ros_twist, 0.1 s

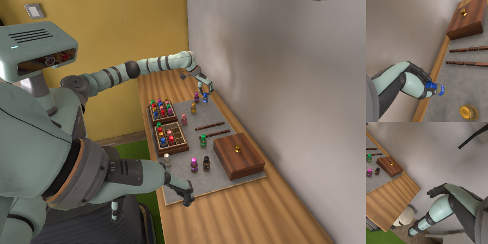R 336 -408 419, 0 0 -100, 100 0 0, 81, tips 13 -10 103, 18 89 104, 3 90 105. L 672 267 140, 0 1 -100, -85 53 0, 16, tips 13 -25 105, 17 -54 106, 3 -53 106. Base. Camera 361 -557 685, 16 75 -64, 96 -27 -7

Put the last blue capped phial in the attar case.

right_twist: {linear: {x: 0.000, y: 0.000, z: 0.000}, angular: {x: 0.00, y: 0.00, z: 0.00}}
right_gripper: {position: 0.081}
right_thumb: {thumb_x: 0.000, thumb_y: 0.000, thumb_z: 0.000}
right_index: {index_x: 0.000, index_y: 0.000, index_z: 0.000}
right_middle: {middle_x: 0.000, middle_y: 0.000, middle_z: 0.000}
left_twist: {linear: {x: -0.192, y: -0.105, z: 0.048}, angular: {x: 0.03, y: -0.03, z: -0.06}}
left_gripper: {position: 0.000}
left_thumb: {thumb_x: 0.000, thumb_y: 0.000, thumb_z: 0.000}
left_index: {index_x: 0.000, index_y: 0.000, index_z: 0.000}
left_middle: {middle_x: 0.000, middle_y: 0.000, middle_z: 0.000}
cmd_vel: {linear: {x: 0.000, y: 0.000}, angular: {z: 0.00}}
